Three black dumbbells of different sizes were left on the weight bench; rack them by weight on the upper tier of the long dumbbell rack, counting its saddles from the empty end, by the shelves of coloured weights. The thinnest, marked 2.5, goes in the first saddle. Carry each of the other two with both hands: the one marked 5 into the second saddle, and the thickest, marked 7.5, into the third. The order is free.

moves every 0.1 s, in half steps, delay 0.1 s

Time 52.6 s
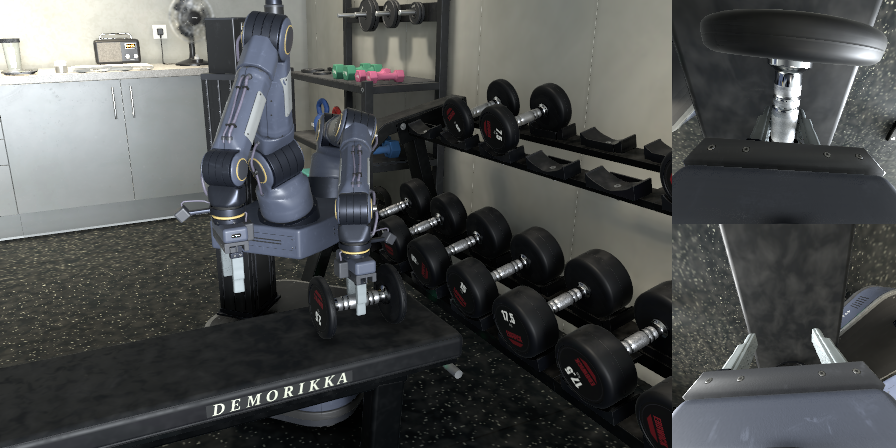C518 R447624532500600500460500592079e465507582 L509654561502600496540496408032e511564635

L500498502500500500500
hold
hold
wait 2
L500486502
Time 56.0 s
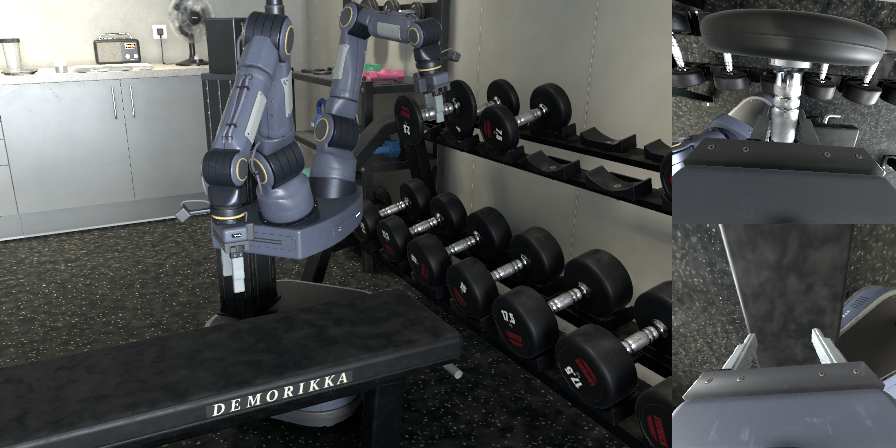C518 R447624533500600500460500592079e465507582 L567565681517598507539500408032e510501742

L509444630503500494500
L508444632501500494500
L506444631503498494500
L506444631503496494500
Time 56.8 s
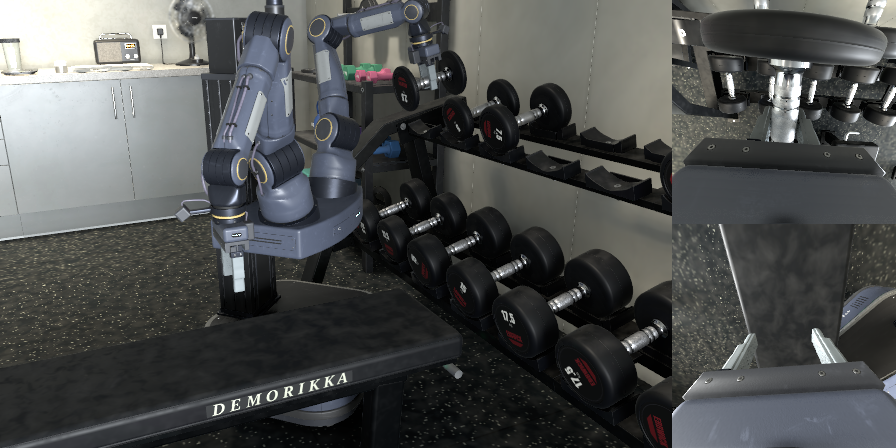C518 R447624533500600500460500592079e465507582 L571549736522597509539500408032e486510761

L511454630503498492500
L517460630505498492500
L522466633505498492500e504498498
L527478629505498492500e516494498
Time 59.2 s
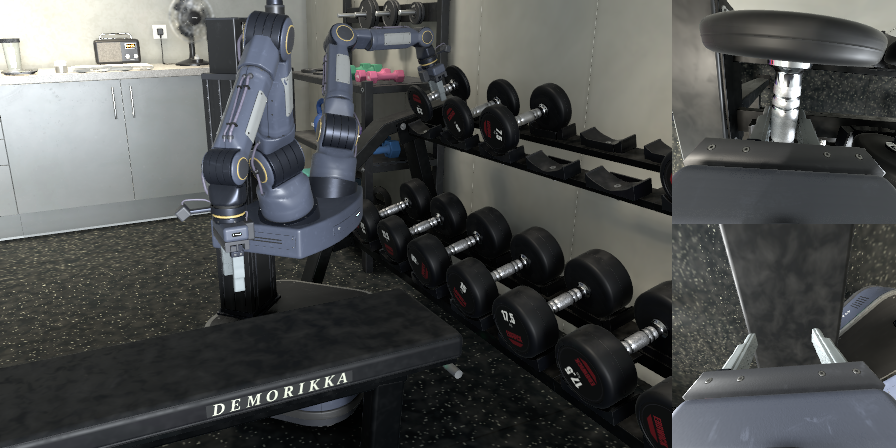C518 R447623533500600500460500592079e465507582 L591569815534593515540500408032e501516771

L498490498
L500494498500500498500
L500498498
L500500498
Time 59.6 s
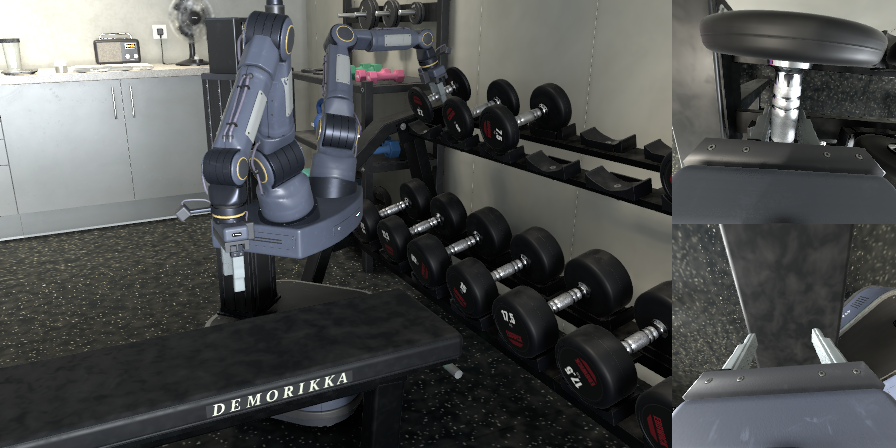C518 R447623533500600500460500592079e465507582 L592571815534593515540500408032e501516772

L500500498
L500500498
L500500500
L504498500
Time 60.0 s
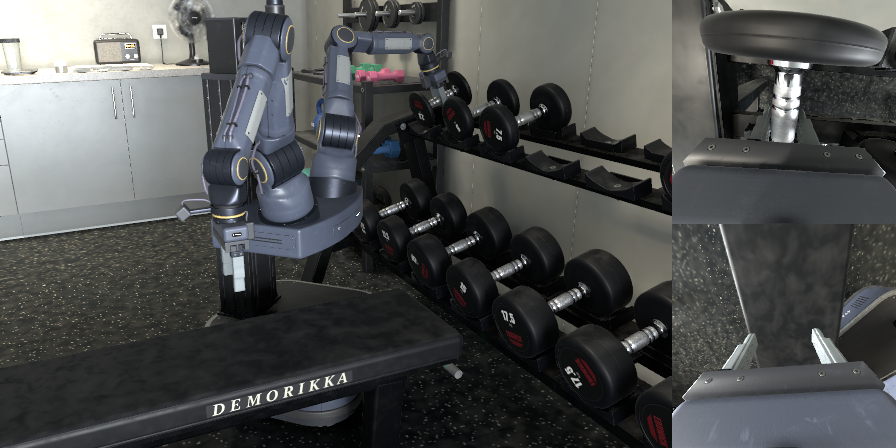C518 R447623533500600500460500592079e465507582 L593575815534593515540500409032e502518773

L508494501
L508490503500502502500
L508488505497502506500
L508488503497500508500
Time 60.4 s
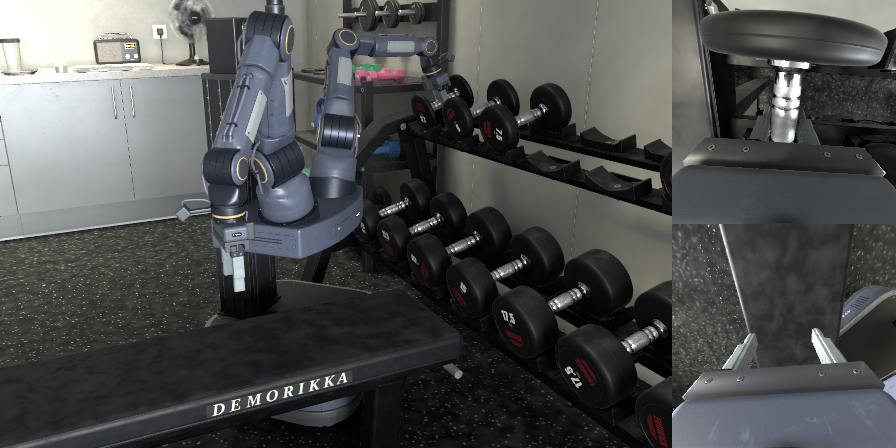C518 R447623533500600500460500592079e465507582 L595577816532594514539500408032e505521776

L506492501495498510500
L502492500495500510500
L500494500497500510500
L498492500
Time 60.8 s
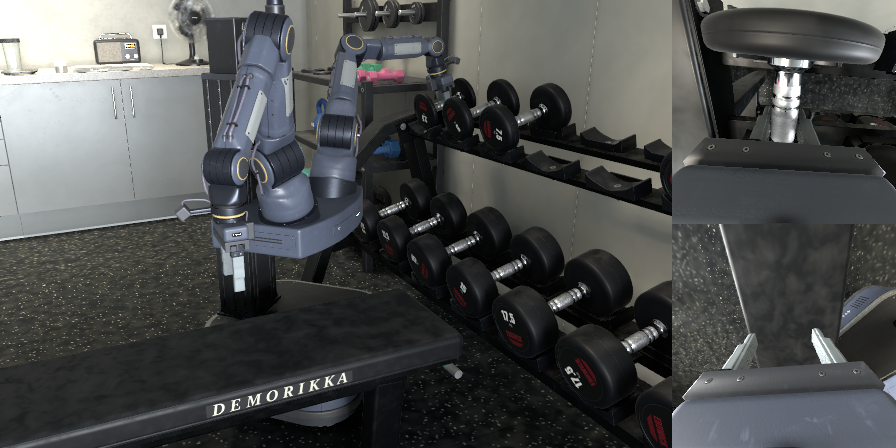C518 R447623533500600500460500592079e465507582 L597579817525596510540500408032e509524779

L498494502
hold
L498494502500500500500
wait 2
L496488500
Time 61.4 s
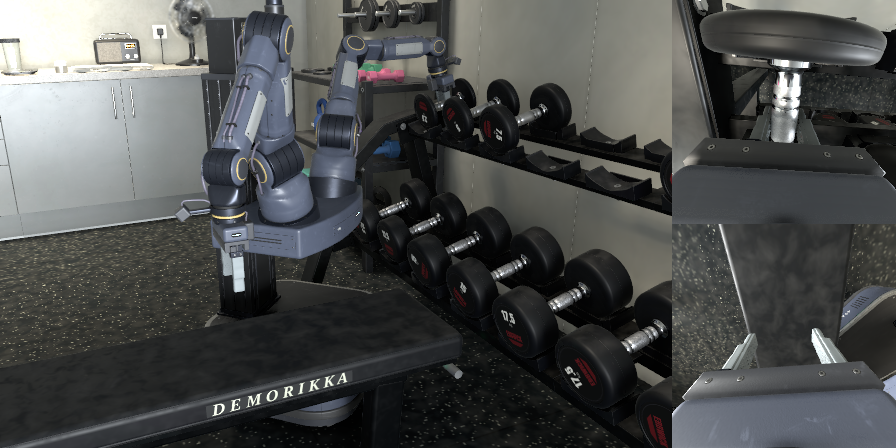C518 R447624533500600500460500592079e465507582 L597579816524596510540500408032e511525779

L498498502500500500528
L496496500
hold
hold
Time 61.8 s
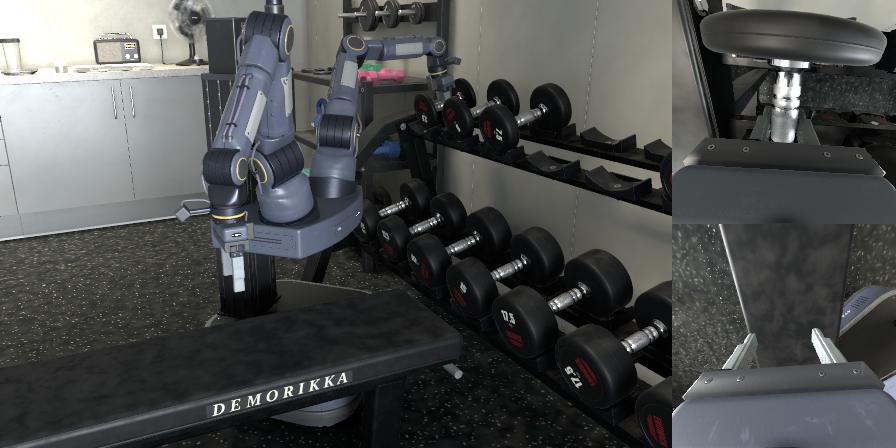C518 R447624533500600500460500592079e465507582 L597579816524596510540500408032e511525779

hold
hold
L498502500
hold
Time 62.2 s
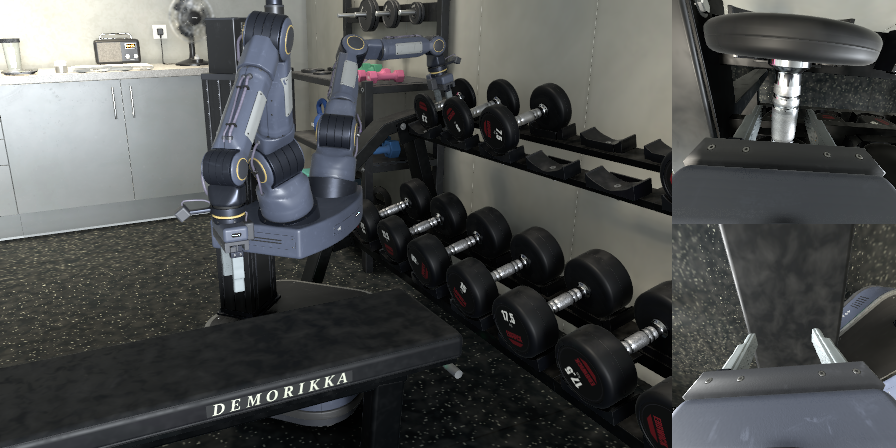C518 R447624533500600500460500592079e465507582 L597579817524596511540500408060e511525779

L498498500
L494488499
L492474497
L488450495
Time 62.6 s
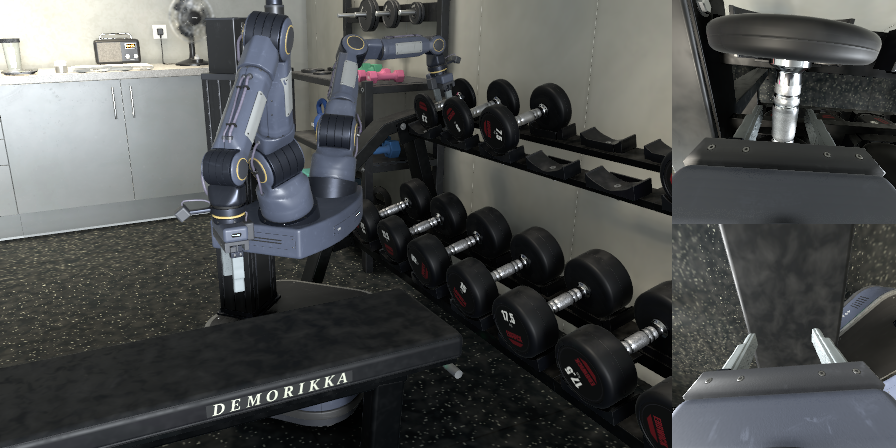C518 R447624533500600500460500592079e465507582 L596576816524596510540500408060e511524778

L484430494
L475410489
L465404486
L452404479e479454454
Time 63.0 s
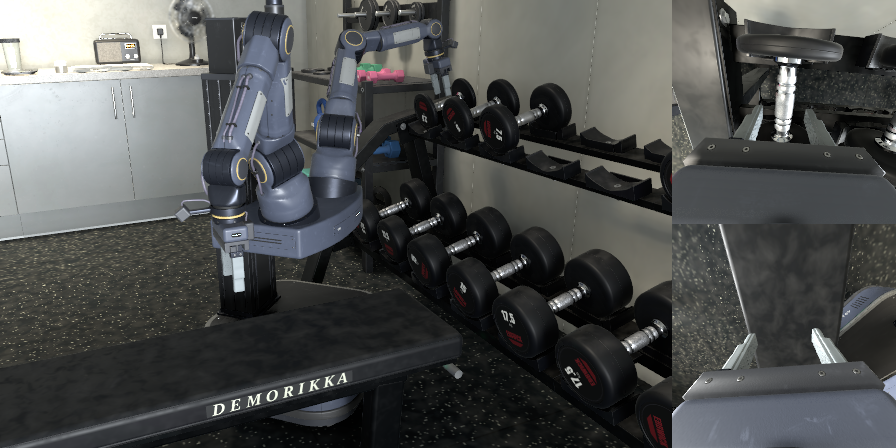C518 R447624533500600500460500592079e465507582 L591559814524596511540500408060e509519773

L440416476e470450443
L438430473e466452440
L442442476e472458439
L458462482500500500500e483470452
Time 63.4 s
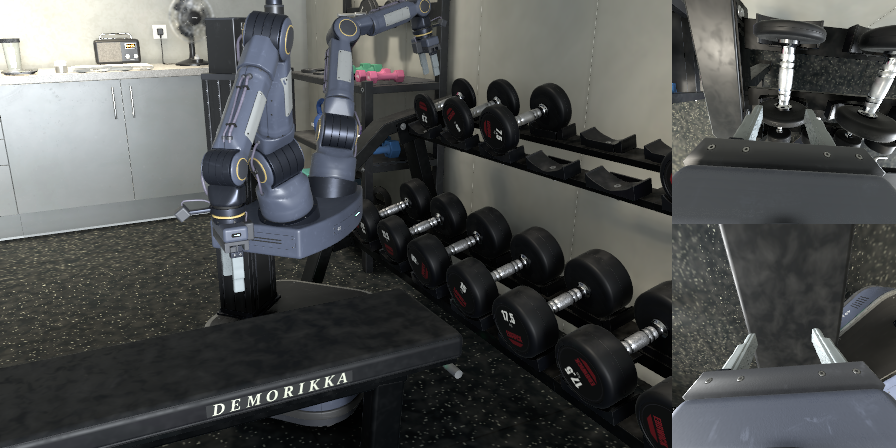C518 R447624533500600500460500592079e465507582 L579544809524596511540500408060e503508761

L473478487e491482467
L486490495
hold
hold
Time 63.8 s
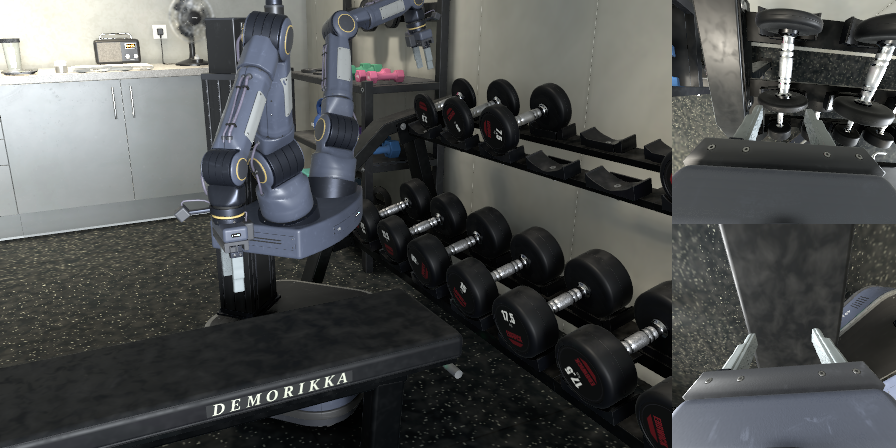C518 R447624533500600500460500592079e465507582 L576541807524596511540500408060e501506756

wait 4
L498500500
hold
L498498500
hold
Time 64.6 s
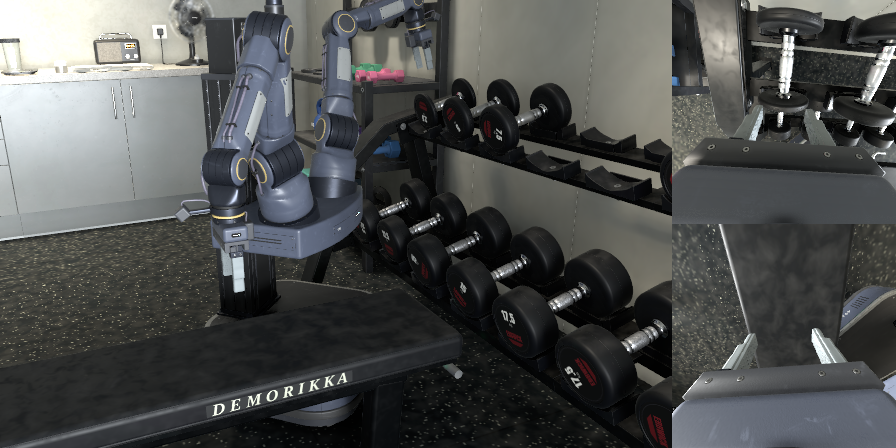C518 R447624533500600500460500592079e465507582 L576541807524596511540500408060e501506756

hold
hold
hold
hold
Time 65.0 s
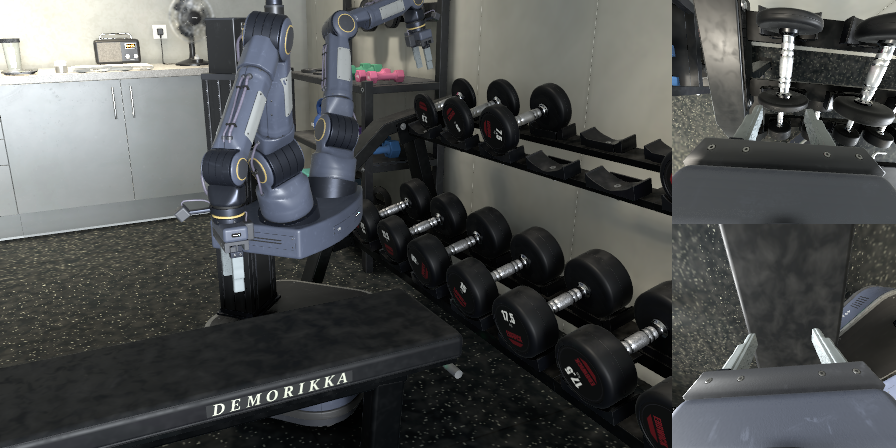C518 R447624533500600500460500592079e465507582 L575541807524596511540500408060e501506756

hold
hold
hold
hold
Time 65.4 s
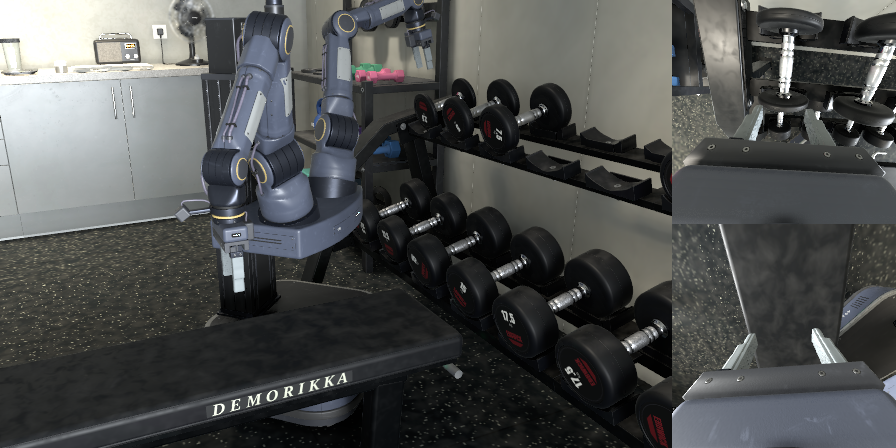C518 R447624533500600500460500592079e465507582 L575541807524596511540500408060e501506756

done
